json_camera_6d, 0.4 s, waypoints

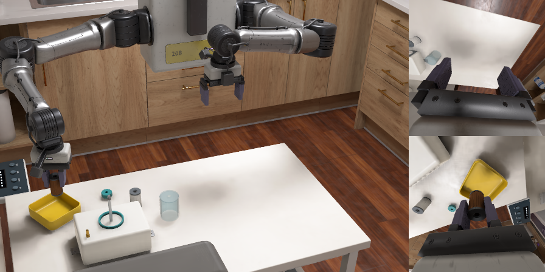R -402 118 1574, -1 85 53, -100 1 -5, 30. L 50 -115 1695, -1 85 53, 94 -17 30, 94. Camera 1064, 1 -85 -53
{"right": {"position": [-0.402, 0.118, 1.574], "rotation": [0.048, 0.526, -0.849, -0.999, 0.015, -0.048], "gripper": 0.030}, "left": {"position": [0.050, -0.115, 1.695], "rotation": [-0.346, -0.499, 0.795, 0.938, -0.171, 0.301], "gripper": 0.094}}

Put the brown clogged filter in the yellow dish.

{"right": {"position": [-0.419, 0.141, 1.601], "rotation": [0.047, 0.525, -0.849, -0.999, 0.012, -0.048], "gripper": 0.026}, "left": {"position": [0.050, -0.115, 1.695], "rotation": [-0.346, -0.499, 0.795, 0.938, -0.172, 0.300], "gripper": 0.094}}
